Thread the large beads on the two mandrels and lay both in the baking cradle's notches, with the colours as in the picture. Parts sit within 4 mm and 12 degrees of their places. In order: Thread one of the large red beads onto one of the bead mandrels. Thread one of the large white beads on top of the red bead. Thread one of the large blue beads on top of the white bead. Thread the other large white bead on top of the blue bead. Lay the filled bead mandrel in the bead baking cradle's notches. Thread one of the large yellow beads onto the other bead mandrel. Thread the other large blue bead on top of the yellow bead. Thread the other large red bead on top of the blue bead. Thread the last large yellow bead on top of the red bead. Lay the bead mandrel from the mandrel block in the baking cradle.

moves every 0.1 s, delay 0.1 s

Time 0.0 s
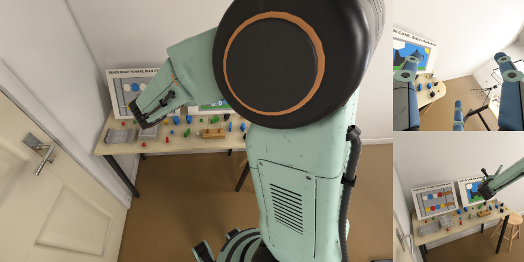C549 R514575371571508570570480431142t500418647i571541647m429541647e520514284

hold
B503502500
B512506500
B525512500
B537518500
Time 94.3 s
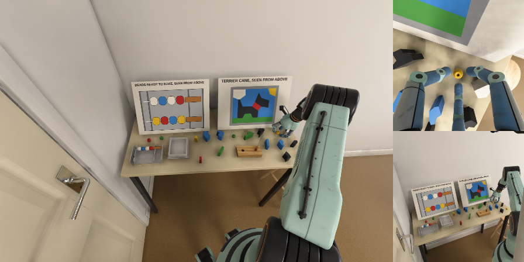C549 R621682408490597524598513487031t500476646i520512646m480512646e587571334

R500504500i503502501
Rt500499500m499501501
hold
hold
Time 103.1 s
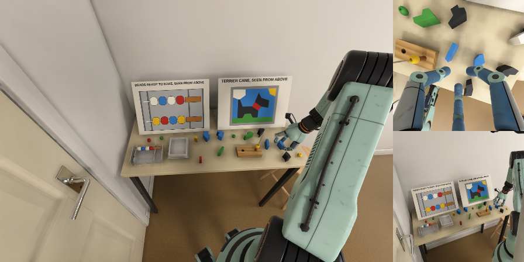C549 R613668380477596518595526484036t500474647i522513647m478512646e587549323

R538502534502494497500
R536502535503494495500
R535502535504494494500
R532501532504495494500
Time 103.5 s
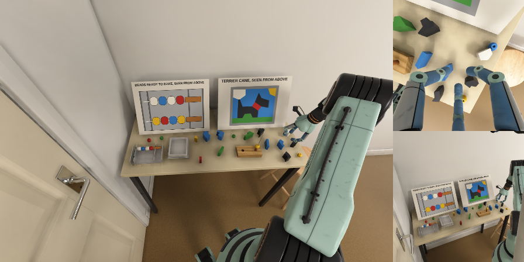C549 R629669394480596518598521493036t500474647i522513647m478512646e594565327

R528501529504496494500
R520501523504497495500
R513501516503498496500
R507503508
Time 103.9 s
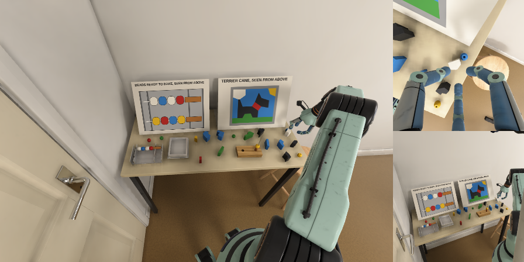C549 R640669405486597521599514500036t500474647i522513647m478512646e598577330

R502506503
R500506500501500500500
R500503500
hold
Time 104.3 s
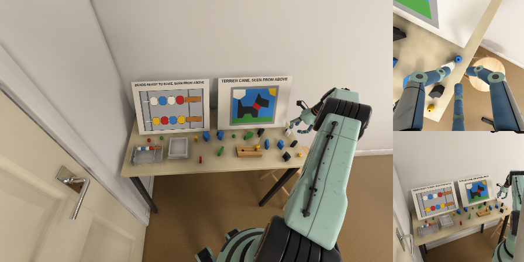C549 R641671406487597522599513501036t500474647i522513647m478512646e598579330

hold
hold
hold
hold
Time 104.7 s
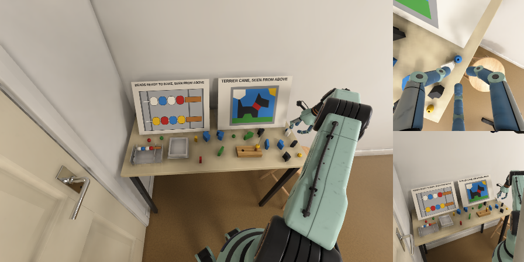C549 R641671407487597523599513501036t500474647i522513647m478512646e598579330

hold
R499500502
R494502510
R489504518
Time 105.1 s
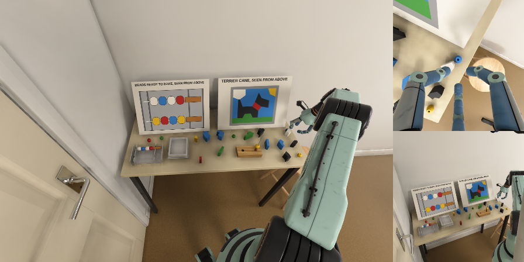C549 R641671407487597523599513501036t500474647i522513647m478512646e598580331

R491512515
R496519508
R499521503
R500519500
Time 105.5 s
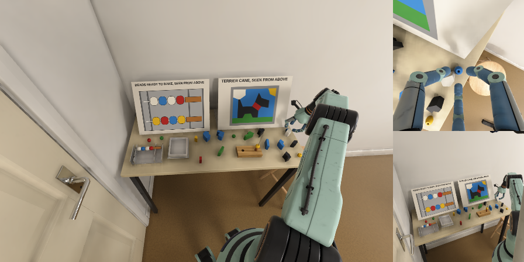C549 R638677413487597522599513501036t500474647i522513647m478512646e597589333

R500514500
R500509500
R500505500
R500504500
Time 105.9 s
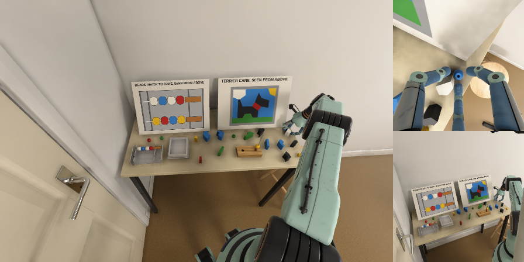C549 R638683413487597522599513501036t500474647i522513647m478512646e598592333

hold
hold
Rm499501501
Rt500503500i498499500m501500501
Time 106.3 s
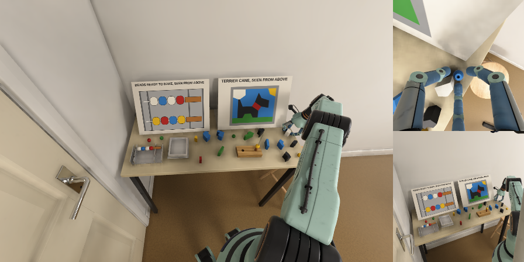C549 R638683413487597523599513501035t500474647i522513647m478512646e598593333

R500502500t500505500i496498500m503499501
R500504499t500505500m504498501
R500505499t500505500i496498500m504498500
Rt500505500i496497500m503498501
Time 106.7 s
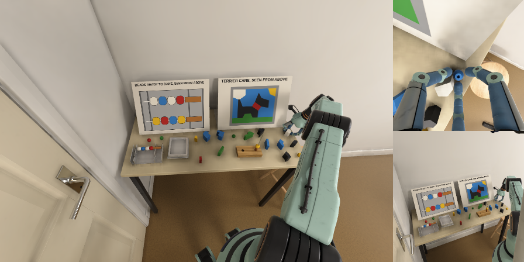C549 R638684412487597522599513501027t500478647i519511647m482510646e598593333

Rt500505500i496497500m503499501
Rt500505500i496497500m502499501
Rt500500499i499500500m502499501
Ri500500499m503498501
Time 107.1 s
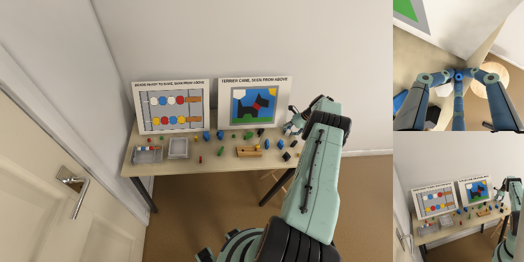C549 R638684412487597523599513501018t500483647i516509647m487508646e598593333

Rt500502499i498498499m499501501
Rt500507498i493496497m502499499
R500493501t500510497i488494495m506497496
R500481502t500510496i486493494m509495495
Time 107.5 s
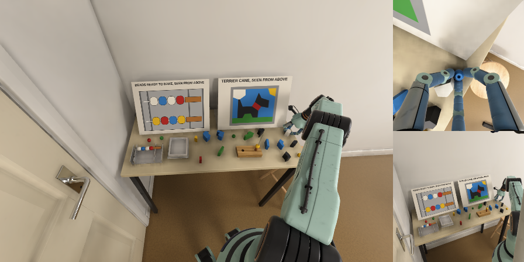C549 R638684412487597522599513501017t500484646i516509647m488507646e598592333

R499470501500501500500m510494494
R495463497499501501500t500506497i491493495m507496496
R485466489498503502500t500506498i492493496m507497497
R474472480496505503500
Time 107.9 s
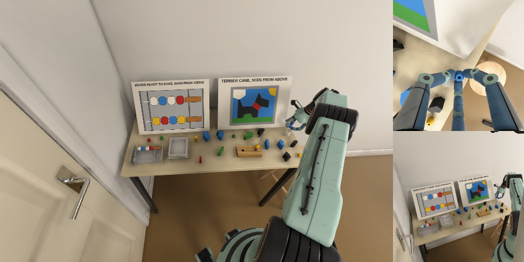C549 R636670412487597522599514499015t500484646i515510647m488506645e595577332

R467477475496506503500t500507497i490493495m508497496
R465480474496507502500t500509496i489493494m509496495
R464480474497507502500i488492494m510496495
R464480474498506501500
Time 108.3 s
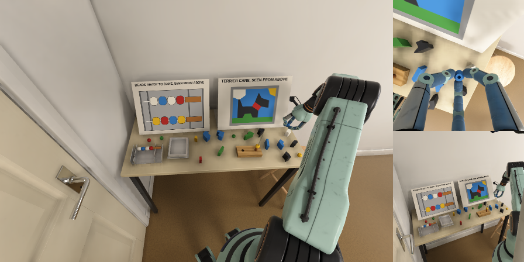C549 R622661401486597519598517488015t500484647i515510647m488506645e585554327

R464480473498505500500
R464480473498504500500
R464480473499505500500
R464480474500505499500
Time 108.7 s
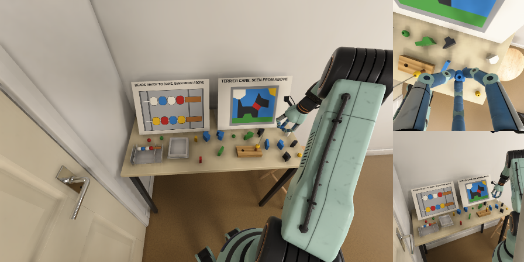C549 R606652389487597519597516481015t500485647i515510647m488507645e574537319

R463480473501504499500t500508496i489493494m508497496
R465481474501503499500t500509496i488492494m509497496
R466481474502503498500
R469482476502502498500i488492493
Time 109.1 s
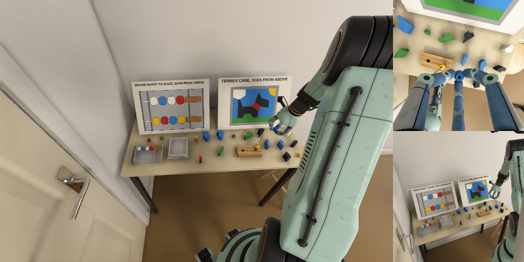C549 R591643377491597522596515475015t500485646i515510647m488507645e561523307

R474486480502501499500t500507497i490493495m507498497
R480490486501501499500
R489496492t499506497i491494495m506498497
R497503498500500500500
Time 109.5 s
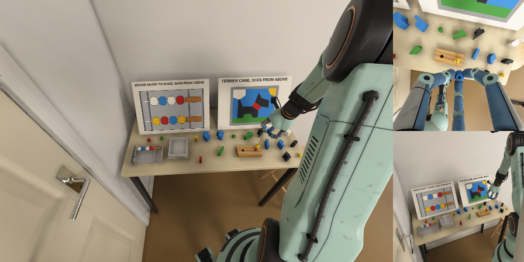C549 R581638370494597525595513473015t500485646i515510647m488507646e555517299

R500506500
R500505500
hold
hold
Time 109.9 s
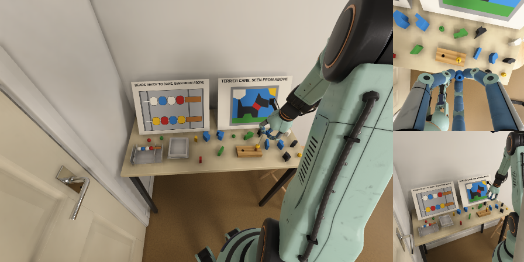C549 R580640369494597525595513473016t500485646i515510647m488507646e555517300

R498505508
R497511514
R497513512
R499512506
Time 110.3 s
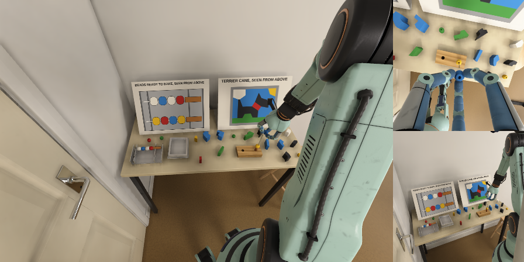C549 R579643373494597525595513473016t500485646i515510647m488507646e556520304

R500512502
R500510500
R500506500
R500502500
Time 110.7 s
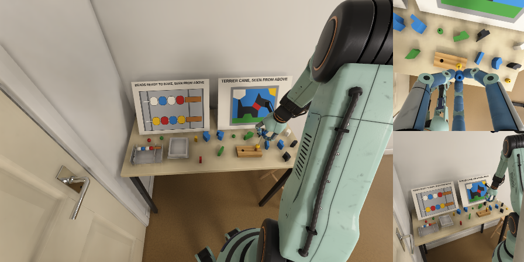C549 R579648374494597525595513473016t500485646i515510647m488507646e557522307

hold
hold
R500512500
R500524500500500501500
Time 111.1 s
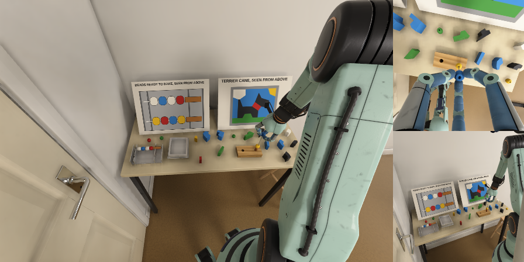C549 R579650374494597525595513473016t500485646i515510647m488507646e557523308

R500532500i490494495m507499497
R500535500
R500530499500500499500
R500521499t499507497i488493494m508498496
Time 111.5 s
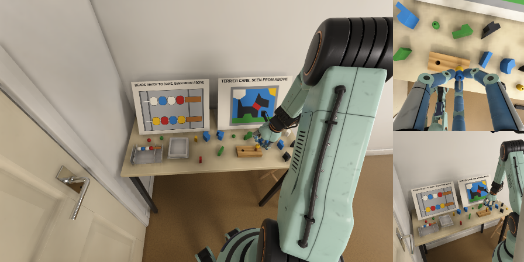C549 R579664374493597525595513473016t500485646i515510647m488508646e560530316

R499511500t499506498i490494495m508498497
R500503500t499505498m507498497
Rt499505498
Rt499505497
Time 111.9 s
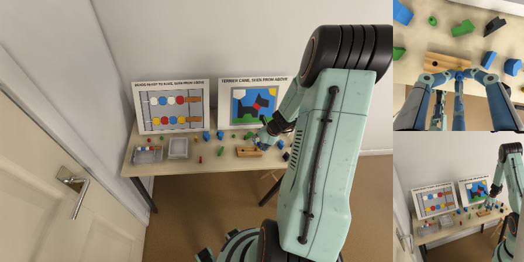C549 R579666374494597525595513473016t500485646i515510647m488508646e561532318

Rt499504498i493495497m505499498
Rt500501499i497498499m502500499
Rt500499500i501501500m499501500
Rt500497500i503502500m497502500
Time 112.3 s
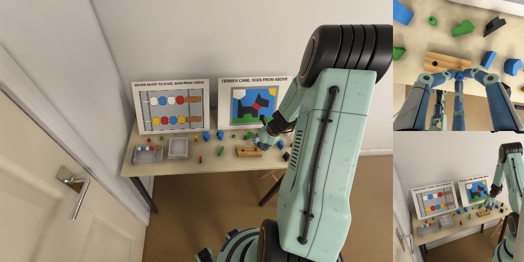C549 R579666374494597525595513473018t500484646i516511647m487508646e561532318

Rt500495500i504502499m496503500
Rt500490500i508504499m491505500
Ri505502500m492504501
Rt500495500i503500500
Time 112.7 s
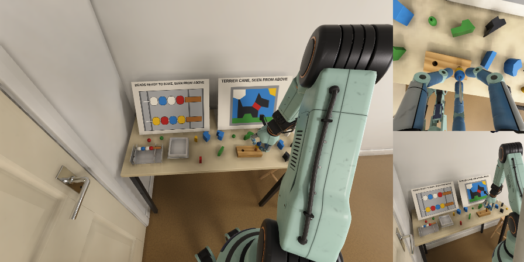C549 R579666374494597525595513473033t500475646i522514647m481512646e561532318

R500499499
R502494491m499500500
R502488481
R493487473498498501500
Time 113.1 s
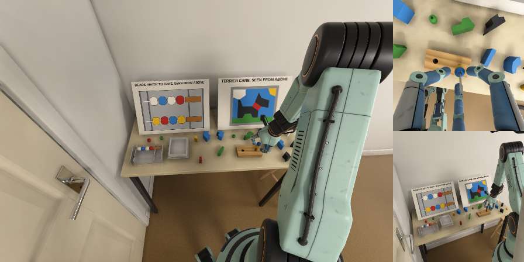C549 R579664370494597525595513473036t500474646i523513647m478513647e561529315

R480491469495496502500
R468497469494495503500
R462501470493493504500
R459503470492492504500
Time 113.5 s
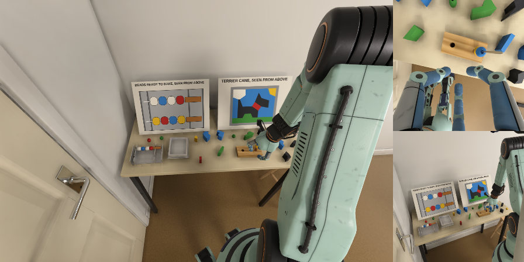C549 R567662356488598517597515480036t500474646i523513647m478513646e555524310

R458503471491491504500
R455503475492489504500
R453503481493487504500
R451503491494485503500
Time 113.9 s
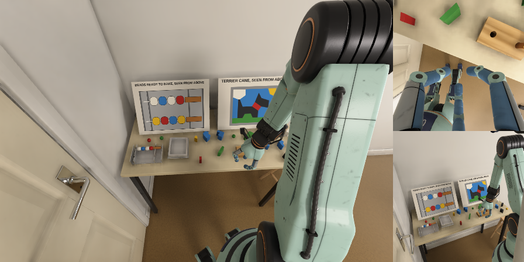C549 R547663345482598503598518494036t500474646i523513647m478513646e547522309

R450504500495484503500
R449504508496484503500
R449504514497484502500
R449504517499484501500
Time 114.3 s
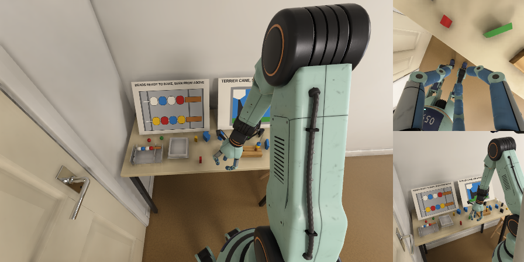C549 R525665347480598492596521516036t500474646i523513647m478513646e537526312

R449503517500485501500
R449503517500486501500
R449504517501487501500
R450504519502488501500
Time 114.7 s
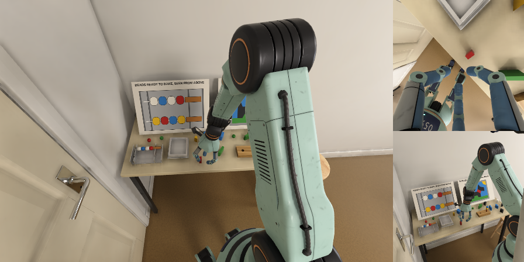C549 R503666354482598488591521537036t500474646i523513647m478513646e526532316

R451503520503489501500
R452503523504490501500
R453502525504492502500
R456502528505493503500
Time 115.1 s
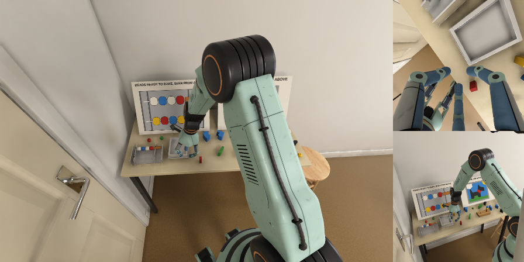C549 R482667364483598490584520551036t500474646i523513647m478513646e516539320

R457502529506494503500
R457502529507495503500
R457502529507495503500
R457502529507495503500
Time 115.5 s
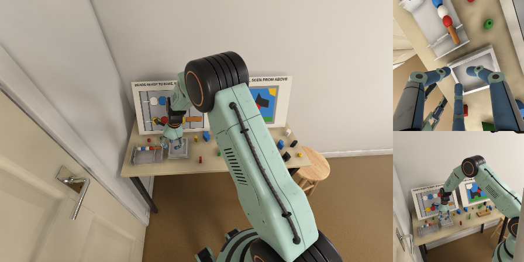C549 R463668376481598497578517560036t500474646i523513647m478513646e507548323

R457502529507496503500
R461501527507497503500
R465501524507497503500
R474501519506498503500
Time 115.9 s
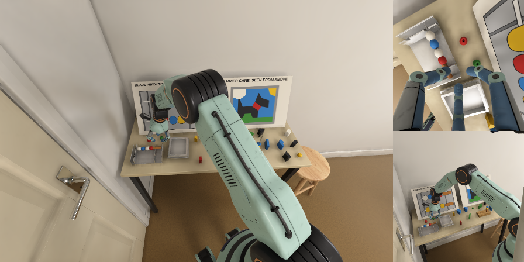C549 R446669388477597505574514566036t500474646i523513647m478513646e500559325

R482502513504499502500
R491504507
R497506503501500501500
R500505501
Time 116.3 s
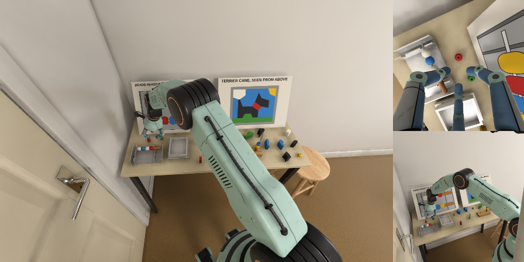C549 R441670392476597508573513567036t500474646i523513647m478513646e498563326

R501503500
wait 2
R500500500
hold
R499501500
R491503502
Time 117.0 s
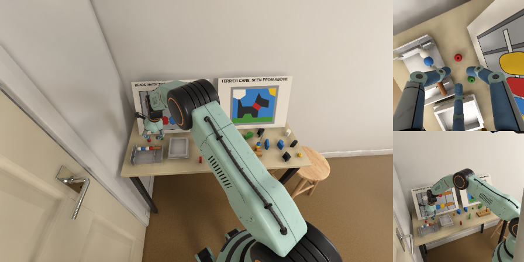C549 R441671392475597508573513567036t500474646i523513647m478513646e498564327

R483507505500499500500
R483514505
R487519503500499500500
R492519502
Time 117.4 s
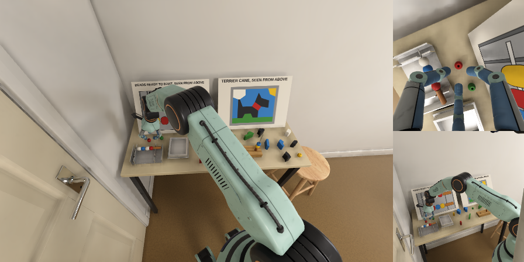C549 R435676393476597507573513568036t500474646i523513647m478513646e494573328

R496516502
R498512501
R500508500
R500505500
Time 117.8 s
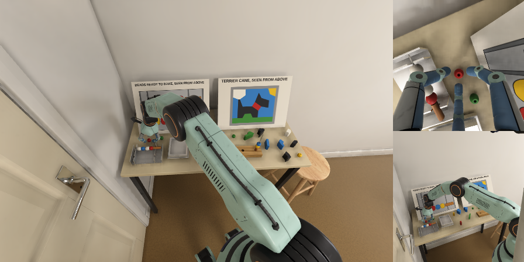C549 R433682394475597507572513568036t500474646i523513647m478513646e493578329

R500503500
R500502500
hold
hold
R500503500t500504500i496497500m503498500
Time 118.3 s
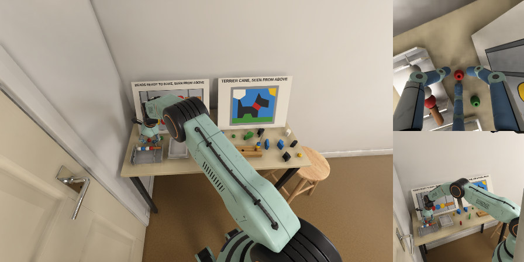C549 R433683394475597508572513568036t500474646i523513647m478513646e493578329

R499504501
R499504501t500504500i496497500m503498501
Rt500504500i495498500m502499501
Rt500504500i495498500m502499501
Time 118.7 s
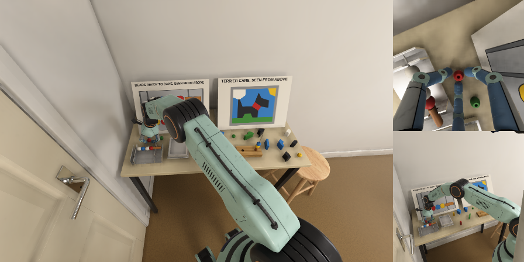C549 R433684394475597508572513568025t500479646i518510647m483510645e493579329

Rt500504500i495498500m502499501
Rt500504500i495497500m502499501
Rt500499500i500499499m502499501
Rt500499500i500500499m502499501
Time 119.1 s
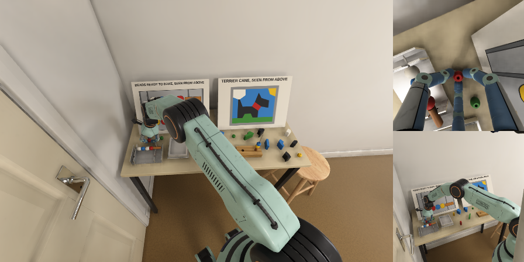C549 R433684394475597508572513568019t500482647i515509647m486508646e493579329

R500500500t500502499i496497498m501500500
R500490500t500507498i491495497m503498498
R501478500t500510497i488493495m507496496
R508469499500501500500t500507498i491494496m507496496
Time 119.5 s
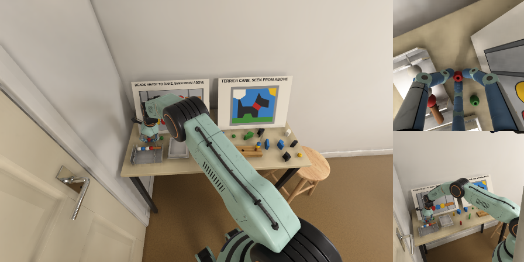C549 R433679394475597508572513568017t500483647i514509647m486508646e493576328

R518468497498502499500
R531474495497504499500t500506497m508496496
R542482493496505498500
R548486493495506498500t500507497i490494495m509496496
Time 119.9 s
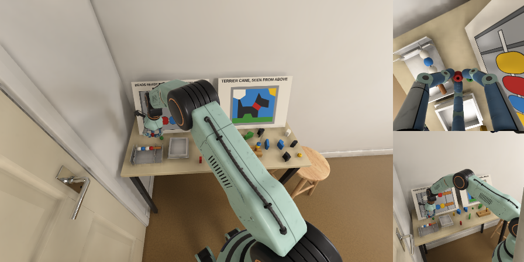C549 R446668392477597506576514563017t500483647i514509647m486507646e500561327

R549487493495506498500t500508496i489493494m510495495
R549488492496507499500
R549488492497507499500i488493494
R549488492497508499500
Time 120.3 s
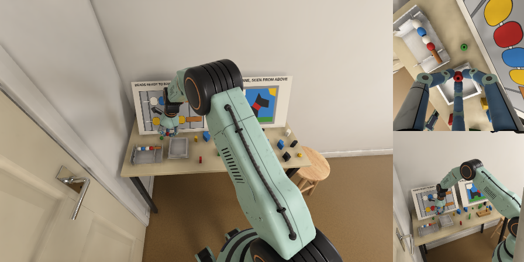C549 R468662388478598503582517554016t500483646i513509647m487507646e511548325

R549488492497508499500
R549487492498508499500
R549487492498509499500
R549488492498509499500
